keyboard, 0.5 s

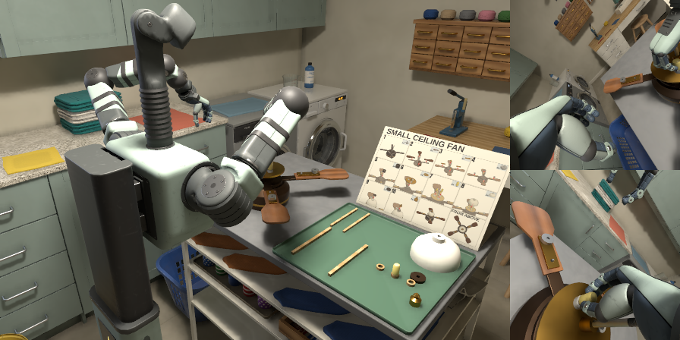R -4 547 1277, 0 100 -1, -48 1 88, 11, tips 13 27 104, 20 50 105, 5 50 105, -8 36 47. L -199 430 1368, 0 100 0, -59 0 -81, 48, tips 13 -9 104, 17 -70 106, 4 -70 105, -10 -71 103. Base. Camera 712, -1 42 91, 100 1 0

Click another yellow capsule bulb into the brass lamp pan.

R> f2 w2 e2 x11
